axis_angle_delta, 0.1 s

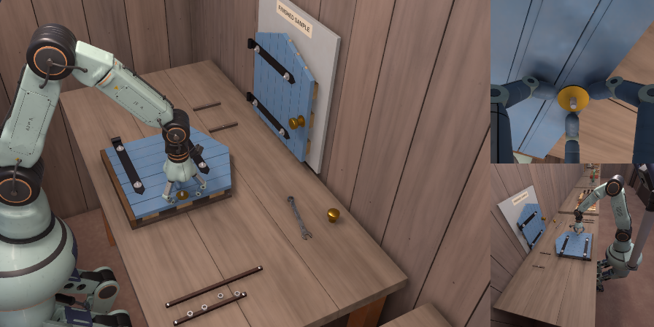R 369 -108 46, 0 0 -100, -1 -100 0, 42, tips 0 -29 133, 26 14 132, -25 14 132. Base. Camera 51 -1123 1070, 35 68 -65, 89 -45 2

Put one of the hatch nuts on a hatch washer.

position: 0.0 0.0 0.1; gripper: 4.3; thumb: 0.0 0.0 0.0; index: 0.1 0.0 0.0; middle: -0.1 0.1 0.0
base: 0.0 0.0 0.0
